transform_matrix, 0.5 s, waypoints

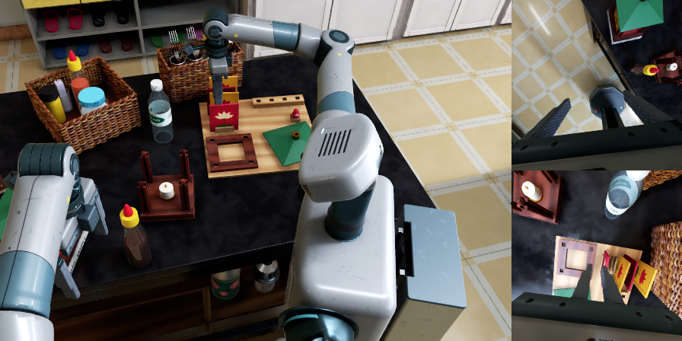R 431 -643 182, 0 1 -100, 34 -94 -1, 23. L 514 95 378, 0 0 -100, 0 -100 0, 128. Base. Camera 152 528 1188, 8 -66 -75, -99 -17 4
right matrix: 0.939 0.344 -0.004 0.431 0.344 -0.939 0.008 -0.643 -0.001 -0.009 -1.000 0.182; gripper: 0.023
left matrix: 1.000 0.002 -0.002 0.514 0.002 -1.000 0.001 0.095 -0.002 -0.001 -1.000 0.378; gripper: 0.128
base: 0.000 0.000 0.000

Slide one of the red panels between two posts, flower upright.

right matrix: 0.948 0.319 -0.005 0.419 0.319 -0.948 -0.002 -0.679 -0.006 0.000 -1.000 0.154
left matrix: 1.000 0.002 -0.001 0.514 0.002 -1.000 0.000 0.095 -0.001 0.000 -1.000 0.378
